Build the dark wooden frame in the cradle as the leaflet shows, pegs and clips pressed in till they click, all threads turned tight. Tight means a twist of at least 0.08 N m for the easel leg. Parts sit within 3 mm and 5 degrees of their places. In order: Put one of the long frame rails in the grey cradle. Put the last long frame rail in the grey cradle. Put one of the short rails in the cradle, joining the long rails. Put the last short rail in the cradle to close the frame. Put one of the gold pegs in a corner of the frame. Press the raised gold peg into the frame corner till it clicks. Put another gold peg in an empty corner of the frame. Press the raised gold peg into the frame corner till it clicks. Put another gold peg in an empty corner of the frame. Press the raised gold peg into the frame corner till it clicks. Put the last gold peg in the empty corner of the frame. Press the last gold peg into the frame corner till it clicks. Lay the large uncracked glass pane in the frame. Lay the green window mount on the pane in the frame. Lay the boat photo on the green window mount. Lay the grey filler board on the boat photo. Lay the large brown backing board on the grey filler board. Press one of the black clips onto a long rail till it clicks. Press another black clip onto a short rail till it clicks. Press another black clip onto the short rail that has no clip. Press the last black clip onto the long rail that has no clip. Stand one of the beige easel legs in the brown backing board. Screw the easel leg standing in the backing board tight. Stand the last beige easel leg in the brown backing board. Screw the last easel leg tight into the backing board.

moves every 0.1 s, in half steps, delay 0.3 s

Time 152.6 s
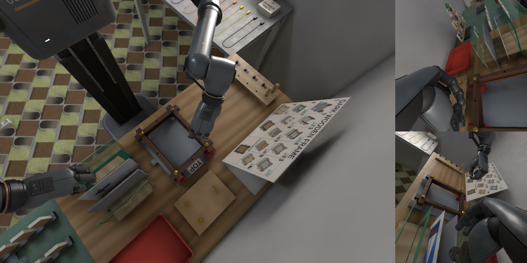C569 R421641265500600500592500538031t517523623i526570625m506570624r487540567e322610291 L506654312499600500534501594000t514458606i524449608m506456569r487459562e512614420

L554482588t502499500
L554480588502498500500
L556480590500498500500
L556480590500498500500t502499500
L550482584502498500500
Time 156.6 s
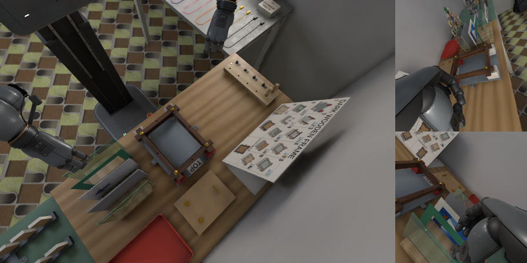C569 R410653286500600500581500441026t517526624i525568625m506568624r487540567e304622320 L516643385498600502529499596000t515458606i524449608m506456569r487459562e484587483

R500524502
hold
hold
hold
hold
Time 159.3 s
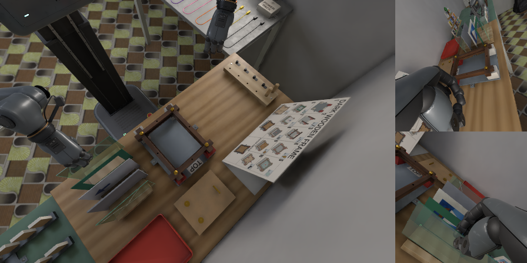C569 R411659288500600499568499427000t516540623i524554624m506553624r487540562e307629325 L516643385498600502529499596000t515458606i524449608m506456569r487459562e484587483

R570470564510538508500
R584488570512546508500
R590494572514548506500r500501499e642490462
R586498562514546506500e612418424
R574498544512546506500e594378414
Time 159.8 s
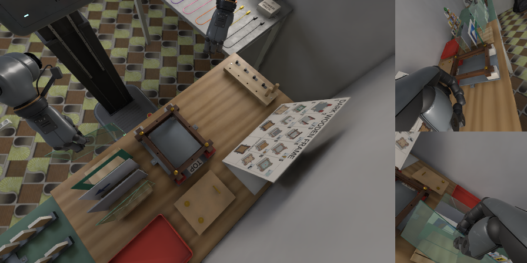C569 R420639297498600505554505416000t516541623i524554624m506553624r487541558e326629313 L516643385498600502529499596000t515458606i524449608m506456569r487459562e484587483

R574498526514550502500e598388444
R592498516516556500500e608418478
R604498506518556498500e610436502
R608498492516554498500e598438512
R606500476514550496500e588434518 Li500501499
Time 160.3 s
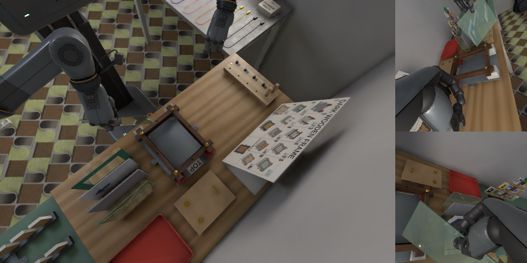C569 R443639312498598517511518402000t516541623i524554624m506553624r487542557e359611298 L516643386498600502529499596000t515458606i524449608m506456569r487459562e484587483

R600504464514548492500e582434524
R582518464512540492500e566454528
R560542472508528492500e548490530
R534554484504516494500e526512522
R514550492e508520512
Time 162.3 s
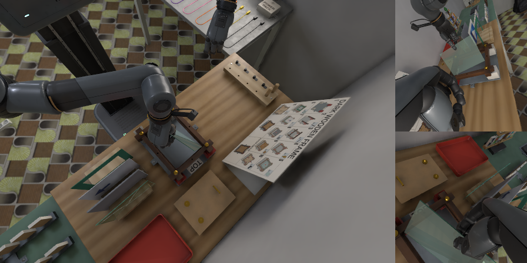C569 R482659306524591532453540422000t516541623i524554624m506553624r487542557e392598308 L516643385498600502529499596000t515458606i524449608m506456569r487459562e484587483

R508506520502514500500
R510510514502508500500
R506506508
hold
R500502502
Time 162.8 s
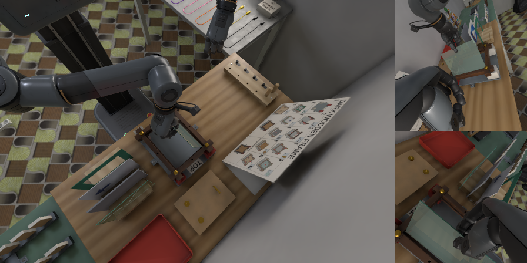C569 R484660312530591527439540432000t516541623i524554624m506553624r487542557e396600312 L516643386498600502529499596000t515458606i524449608m506456569r487459562e484587483

hold
R502502502t503516493i499491496m500491495r500501500
R502502502502500498500t501506498i500497499m500497499r500501500
R498504500t500499500i500501500m500501500r500499500
R486512486504506500500t500499500i500502500m500502500r500499500
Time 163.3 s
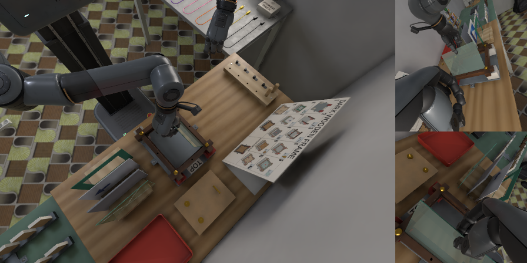C569 R485660313530591527438541433000t517541623i524554624m506553624r487542557e397600313 L516643385498600502529499596000t515458606i524449608m506456569r487459562e484587483

R474524474504510504500t500499500i500502500m500502500e482508488
R468534466502508504500t500498500i500502500m500502500e476508484
R466542466t500494500i501506500m500507500r500500502e470514482
R468550470t500488501i501512501m500515500r500499505
R474554476i501512501m500516500r500499505
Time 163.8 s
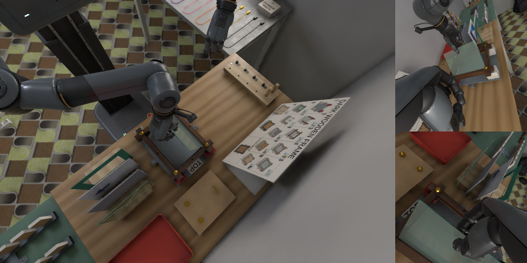C569 R482664309531591528435542437001t517538623i524556624m506555624r487542557e394602312 L516643386498600501529499596000t515458606i524449608m506456569r487459562e484587483

R480556482t500492500i501509500m500509500r500499506
R486552486i501505500m500501500r500499505
R488538490t500498500i500503500
R488522490r500500502
R488508490r500500501
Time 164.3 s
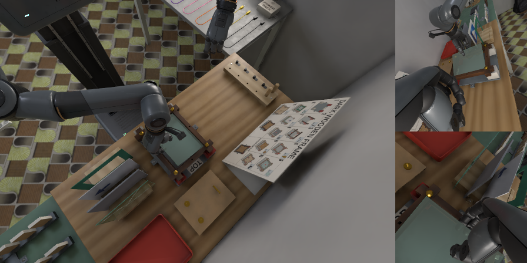C569 R474678303531591528434542437028t517526623i526570624m506571624r487541563e388607309 L516643386498600502529499596000t515458606i524449608m506456569r487459562e484587483

R488500488i500499500
R486498488i500498500 Lt502499500
R486498488i500497500
Ri500497500m500499500 Li500502499
Ri500498500
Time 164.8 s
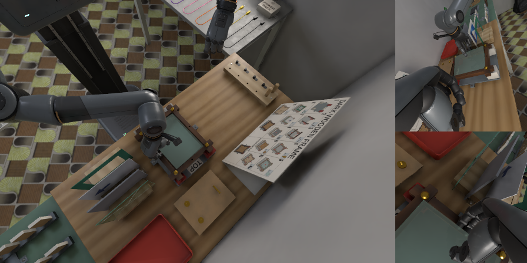C569 R471682300531591528434542437030t516525624i526572625m506569624r487540566e385609309 L516643386498600502529499596000t515458606i524449608m506456569r487459562e484587483

hold
hold
R500478500t500501500
R498450500e492476484
R498424498e492466478
R500406500e492464478 Li500501499
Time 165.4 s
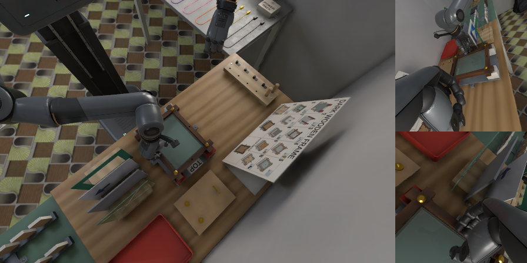C569 R470682299531591528434541437028t516525624i525569625m506569624r487540566e384610308 L516643386498600502529499596000t515458606i524449608m506456569r487459562e484587483

R500398500e494462480
R498400498500498500500e494462482
R482414492498484504500e484462478
R464434486494466508500
R452468478490454508500
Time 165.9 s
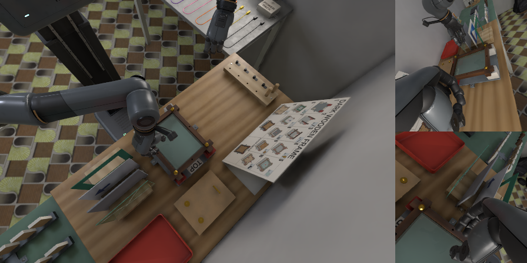C569 R470661298531591527434541437027t517525624i525569625m506568624r487540566e382601302 L516643386498600502529499596000t515458606i524449608m506456569r487459562e484587483

R446498474488448508500
R442512474488446508500
R440512474486446506500
R442512476486446504500e428484480
R442512478486446504500e426482484
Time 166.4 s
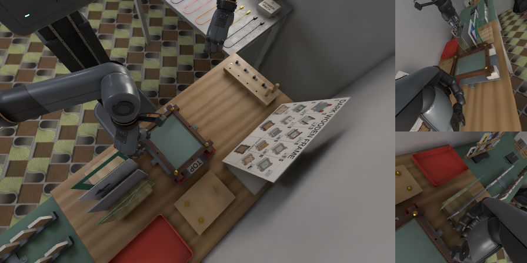C569 R460648294517594528456533417027t517525624i525569625m506568624r487540566e372594295 L516643386498600501529499596000t515458606i524449608m506456569r487459562e484587483

R442512476486446502500e420480488
R440512476486446500500
R440512476484446498500 Lt502500500
R438512478486448496500
R438512478486448494500
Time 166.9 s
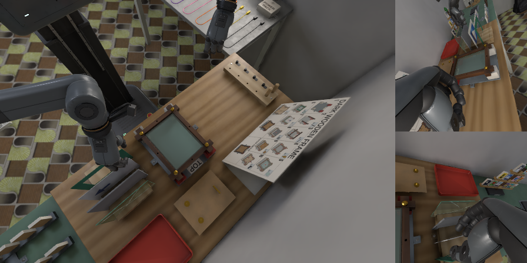C569 R443651287500598520503519402027t517525624i525569625m506568624r487540566e352590290 L516643386498600502529499596000t515458606i524449608m506456569r487459562e484587483

R440512478486448494500
R444516478488452494500
R452520480492458494500
R472526490496474496500
R492530496
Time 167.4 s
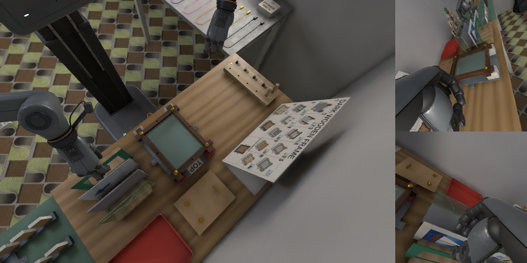C569 R426654280497600504551505414027t517525624i525569625m506568624r487540566e326584293 L516643386498600501529499596000t515458606i524449608m506456569r487459562e484587483

R500522498
hold
hold
hold
R498514504500500498500t500503500i500497500m500498500e506504498
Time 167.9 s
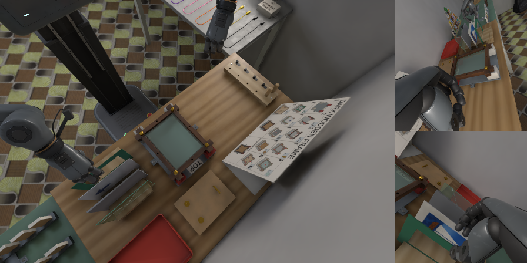C569 R420661277500600500568500427027t517525624i525569625m506568624r487540566e317582296 L516643385498600502529499596000t515458606i524449608m506456569r487459562e484587483

R500528508t500505500i500495500m500495500
R500532508498500498500t500505500
R498530506t500505500i500495500m500495500
R498524504t500505500i500495500m500495500
R500516502t500504500i500495500m500495500
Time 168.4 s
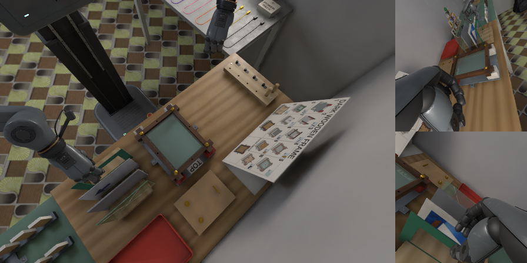C569 R420664278500600500568500427023t517528624i525566625m506567624r487540566e318584296 L516643386498600501529499596000t515458606i524449608m506456569r487459562e484587483

R500510502t500505500i499495500m500495500
R500506500t500505500i499495500m500495500
Rt500505500i499494500m500495500
Rt500505500i499494500m500495500
Ri500497500m500497500
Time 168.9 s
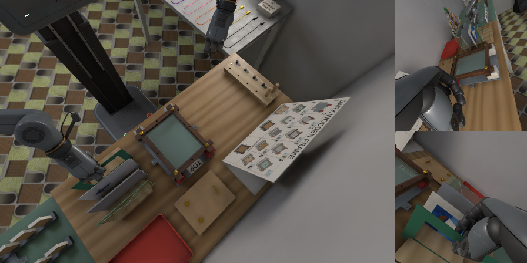C569 R419669279501600499568499427008t517534624i525559625m506559625r487540566e318587296 L516643386498600502529499596000t515458606i524449608m506456569r487459562e484587483

Rt501510497i500495498m500496498r500500499
Rt503519491i499491495m500493495r500500497
Rt504526488i499488494m500489493
R500496500t503524489r500500497
R500476502500498500500i499487494m500489494r500500497
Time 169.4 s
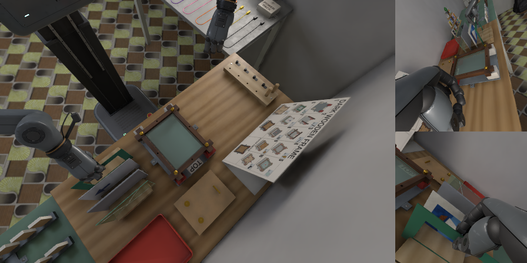C569 R419670279501600499568499427000t516539624i524554625m506554625r487540566e318587296 L516643386498600502529499596000t515458606i524449608m506456569r487459562e484587483

R500450502
R500424502500500502500r500500497
R506408504502506504500
R532414514506520504500i499487495r500501497e530472484
R560432524508534506500e574496470
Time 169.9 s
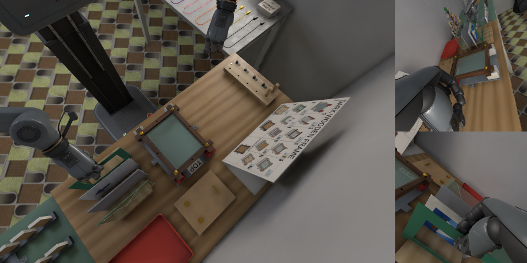C569 R420664279501600499569498427000t516541623i524553624m506553624r487540561e317584296 L516643385498600502529499596000t515458606i524449608m506456569r487459562e484587483

R582458532512546508500
R590480534514552508500t504524489r500501499
R594488538514554508500
R592486540514556506500
R590486540516556502500r500501499e628514510
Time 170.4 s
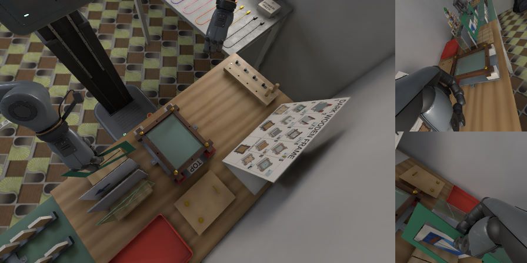C569 R430645284498600505549506413000t516541623i524553625m506553624r487541558e330580291 L516643386498600502529499596000t515458606i524449608m506456569r487459562e484587483

R588488538516554500500
R588488538514554500500
R588488538514554498500
R588492538516554496500
R582502536514552494500
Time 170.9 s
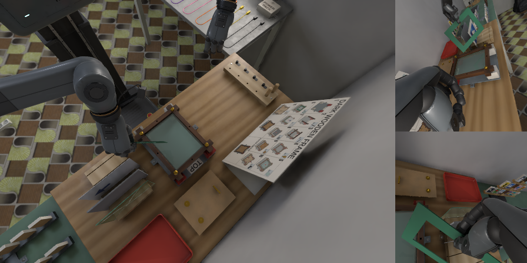C569 R456642295501598522499522402000t516541623i524553625m506553624r486542557e366587292 L516643386498600502529499596000t515458606i524449608m506456569r487459562e484587483

R562526528510540494500
R538548516506524496500
R516550504502510496500e514518516
R502540500e502512504
R498520498
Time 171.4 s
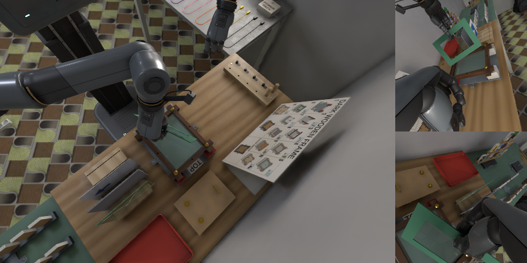C569 R478642305516594531456534417000t516541623i524553625m506553624r486543557e391591305 L516643386498600502529499596000t515458606i524449608m506456569r487459562e484587483

R498506500
hold
hold
R502512494500502498500
R504526490
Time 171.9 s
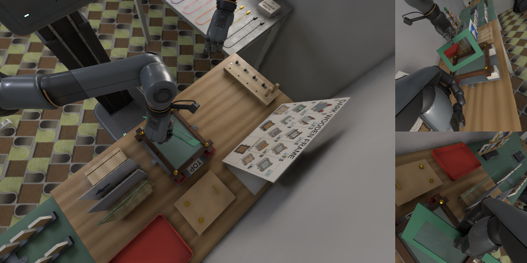C569 R480651305519593531453536419000t516541623i524553625m506553624r486543557e393594307 L516643385498600502529499596000t515458606i524449608m506456569r487459562e484587483

R504534492500502498500
R504534496500504498500
R506522506500510498500
R506510518500516498500
R506502524500520500500
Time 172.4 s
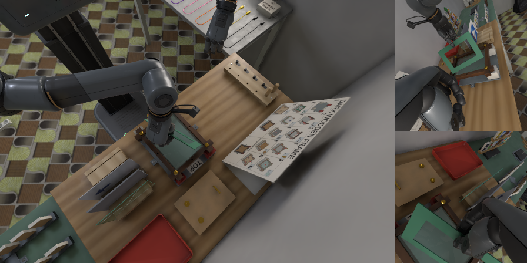C569 R481656304520593530452536420000t516541623i524553625m506553624r486543557e393596308 L516643385498600502529499596000t515458606i524449608m506456569r487459562e484587483

R506500524500524500500
R508500524500524500500
R508502524500522500500
R508504520500516500500
R510506518500508500500t505523490i499486494m500489495
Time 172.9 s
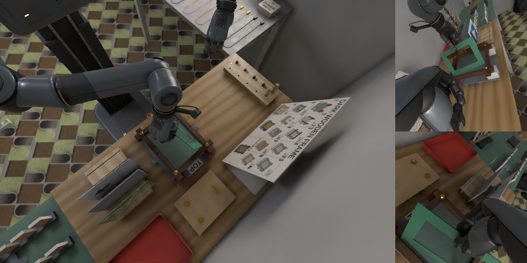C569 R483659308526593527441537428000t516541623i524553625m506553624r486543557e396598312 L516643386498600502529499596000t515458606i524449608m506456569r487459562e484587483

R506504510500504500500
hold
hold
R500502500502500498500t503518492i499490495m500492496
R498504498504500496500t501506498i500496499m500497499
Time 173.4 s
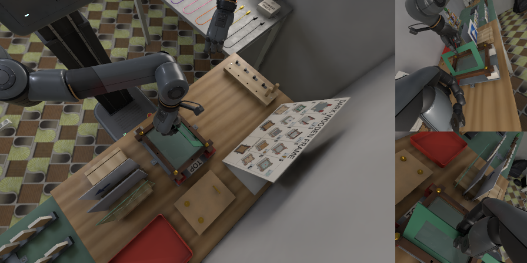C569 R485660313529593523432537436000t517541623i524553625m506553624r486543557e399599316 L516643386498600502529499596000t515458606i524449608m506456569r487459562e484587483

R486512488506498496500t500499500i500501500m500501500e478504480
R474522474508498496500t500499500i500502500e466508470
R466536466506498498500t500499500i500502500m500502500
R462546464t500498500i500502500m500503500
R466550468t500495500i501507500m500506500r500499502
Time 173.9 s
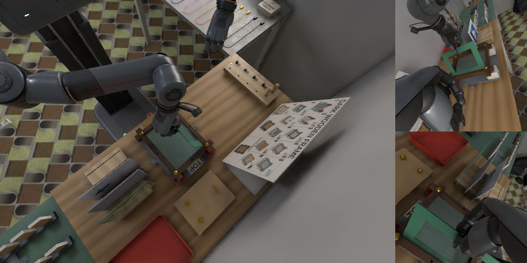C569 R484660312531592525433540437000t517539623i524554625m506554624r486543557e397600314 L516643386498600501529499596000t515458606i524449608m506456569r487459562e484587483

R474556476t500487500i501511500m500512500r500499505
R480558484i501512500m500511500r500499505
R484554486r500499506
R488540488r500499505
R490524490i500501500r500499504
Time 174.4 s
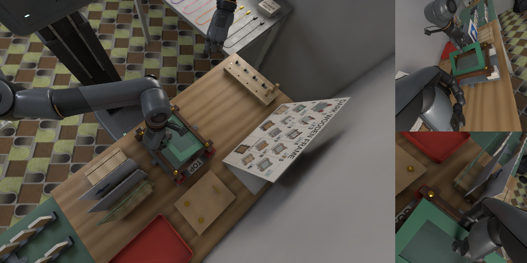C569 R476673304531591528434542438012t517533623i525561625m506561624r487542559e388606309 L516643385498600502529499596000t515458606i524449608m506456569r487459562e484587483

R488512490
R488502488r500500501
R488498488r500500501
R488498490
R492500494e492492492
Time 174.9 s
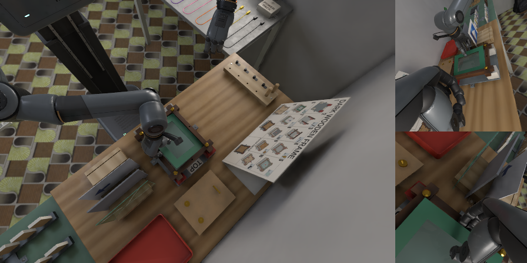C569 R472682301531591528434542438028t516525623i526569625m506568624r487540566e386610309 L516643386498600502529499596000t515458606i524449608m506456569r487459562e484587483

hold
hold
hold
hold
R500476500
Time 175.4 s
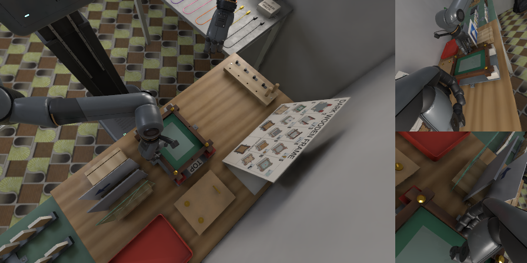C569 R470682298531591528434542438028t516525623i526569625m506568624r487540567e384609307 L516643386498600502529499596000t515458606i524449608m506456569r487459562e484587483

R500450500t501504500i500498500m500499500r500500499
R498422500t500501500i500499500r500500501
R496406498500498500500t501505499i500497499m500498499r500500499
R486406490498486502500t500499500i500499500m500500501r500500501
R476420480496472506500i500501500e476458472
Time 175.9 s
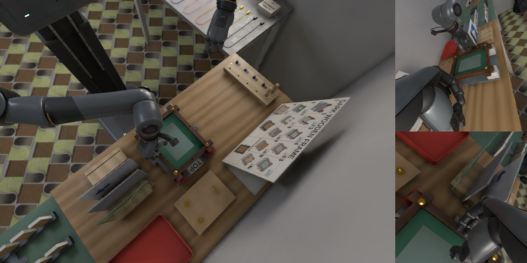C569 R470675298531591528434542438026t517526623i525568625m506568624r487540566e383607306 L516643385498600502529499596000t515458606i524449608m506456569r487459562e484587483

R464452470492458508500m500501501e466460470
R454480466488448508500i500501500
R450498464486446508500
R452500464486444506500
R450500464484444506500
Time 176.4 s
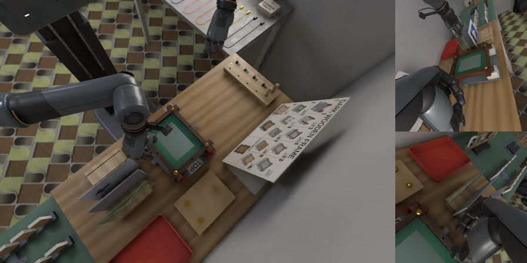C569 R463656294520593530450536421026t517526623i525568625m506568625r487540567e377597298 L516643386498600501529499596000t515458606i524449608m506456569r487459562e484587483

R450500466484446504500
R450500466484446502500
R450500466486446500500e422474486
R448500466486446498500
R448500466484446496500
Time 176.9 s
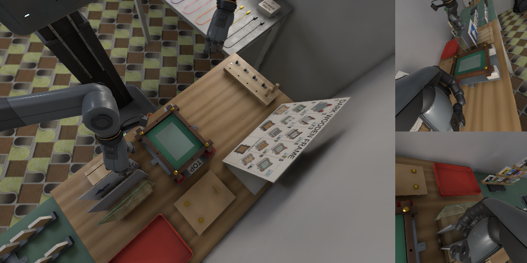C569 R449655283502598521496521402026t517526623i525568625m506568625r487540567e361593292 L516643386498600501529499596000t515458606i524449608m506456569r487459562e484587483

R446500466484444494500
R448500466486446494500
R452504468488452494500
R458510472492458494500
R476522484496474494500
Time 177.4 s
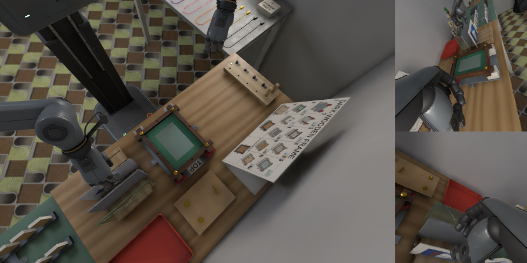C569 R435655274497600506547506412026t517526623i525568625m506568625r487540567e338586290 L516643386498600501529499596000t515458606i524449608m506456569r487459562e484588483

R492528494498490498500e490506504
R500522498e502506500
Re502500500
R500500500
hold
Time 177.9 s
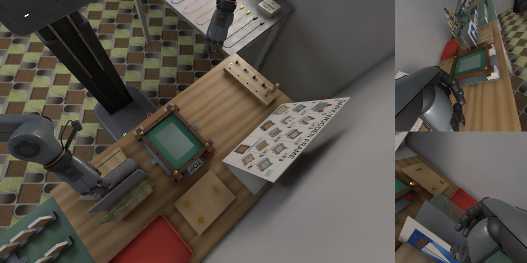C569 R428660269500600500568500427026t517526623i525568625m506568625r487540567e325584293 L516643385498600502529499596000t515458606i524449608m506456569r487459562e484587483

R498504502t500502500i500498500m500496499 Le500512500
R498516504500500498500t500504500i500496500m500494499
R498526506t500504500i500496500m500495500
R496530508t500504500i500495500m500496500
R496532508t500503500i500495500m500496500
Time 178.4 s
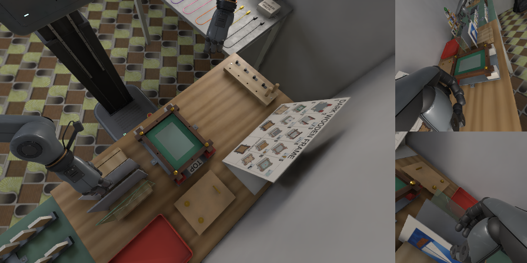C569 R428661269500600500568500427024t517527623i525567625m506566625r487540567e325584293 L516643386498600501529499596000t515458606i524449608m506456569r487459562e484588483

R498526504t500503500i500495500m500495500
R500516500t500503500i500495500m500495500
R500510500t500504500i500495500m500495500
R500506500i500495500m500495500
Rt500504500i500495500m500495500
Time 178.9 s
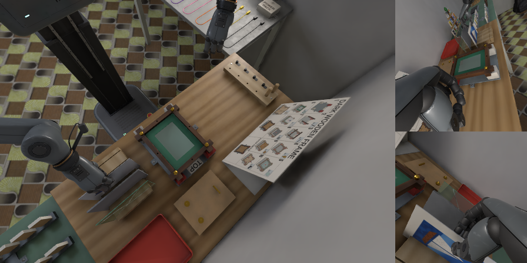C569 R427669270501600500568499427011t517532623i525560625m506559625r487540567e325589293 L516643386498600502529499596000t515458606i524449608m506456569r487459562e484588483

Rt500504500i500495500m500496500
Rt500504500
Rt500501500i500499500r500500499
Rt501509497i500495498m500495497r500500498
Rt502519492i499491495m500490494r500500497
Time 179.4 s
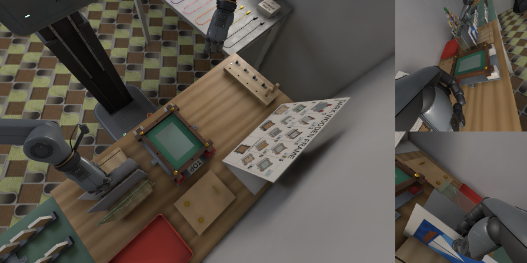C569 R427670270501600500568499427000t517537624i524553625m506553625r487540567e325590294 L516643386498600502529499596000t515458606i524449608m506456569r487459562e484588483

R500496500t503525489i499488494m500488493r500500497
R500476502t503523490r500500497
R500448502t503523490i499488495m500488493r500500497
R500420500r500500497
R500400500r500500497
R500392500
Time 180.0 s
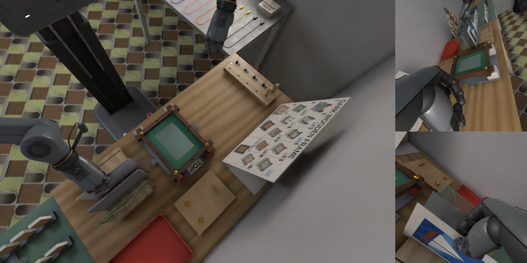C569 R427666270501600500568499427000t517539623i524552624m506552624r487540563e325589293 L516643385498600502529499596000t515458606i524449608m506456569r487459562e484588483

R500390500i499487494m500488494r500501497e490444506
R500390500e490442508 Le498498502
R500390502
R500390500r500501498
R500392500
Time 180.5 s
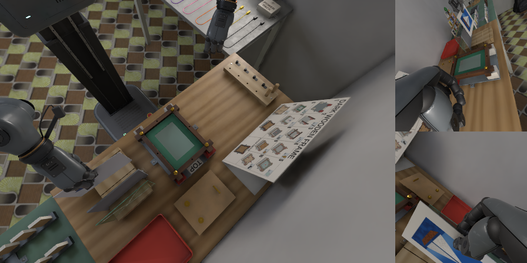C569 R427639270501600499568499427000t517539623i524552624m506551624r487541559e321576294 L516643386498600502529499596000t515458606i524449608m506456569r487459562e484589483

R502390502500498500500
R504396504498492500500
R516434514496474498500
R526474524494454494500
R532510528494444492500
